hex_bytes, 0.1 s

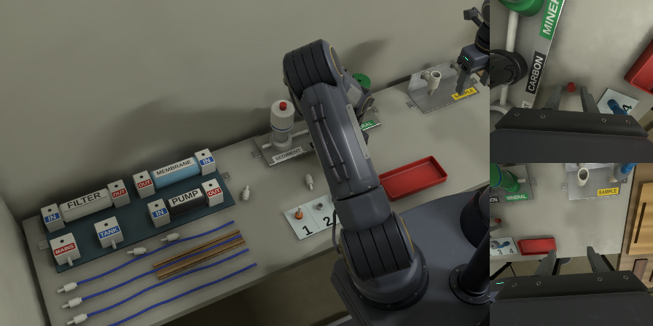R 537 1058 1022, 0 100 -1, 91 0 42, 60. L 238 1254 954, 0 100 -1, 69 0 -73, 36. Base. Camera 1281, 0 80 60, 100 0 0

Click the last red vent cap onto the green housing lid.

8028048028008008007378017FD80E806806800AC3800800800
